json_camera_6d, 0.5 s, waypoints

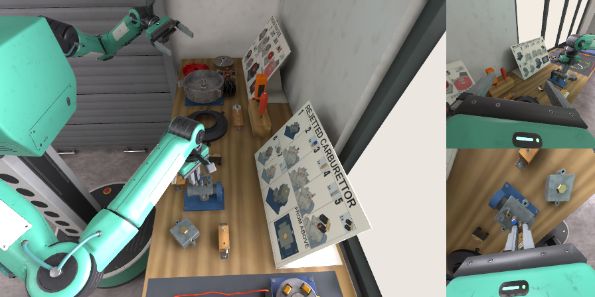R -93 97 763, 0 67 75, -61 59 -53, 11. L -165 -401 892, 77 60 -22, -64 70 -32, 110. Base. Camera 764, 0 -66 -75
{"right": {"position": [-0.093, 0.097, 0.763], "rotation": [0.790, 0.455, -0.410, -0.613, 0.590, -0.526], "gripper": 0.011}, "left": {"position": [-0.165, -0.401, 0.892], "rotation": [0.033, -0.387, -0.921, -0.638, 0.701, -0.318], "gripper": 0.110}, "base": [0.000, 0.000, 0.000]}

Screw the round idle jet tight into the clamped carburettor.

{"right": {"position": [-0.095, 0.103, 0.757], "rotation": [0.900, -0.325, 0.289, 0.435, 0.673, -0.598], "gripper": 0.011}, "left": {"position": [-0.165, -0.401, 0.892], "rotation": [0.029, -0.389, -0.921, -0.637, 0.703, -0.317], "gripper": 0.110}, "base": [0.000, 0.000, 0.000]}
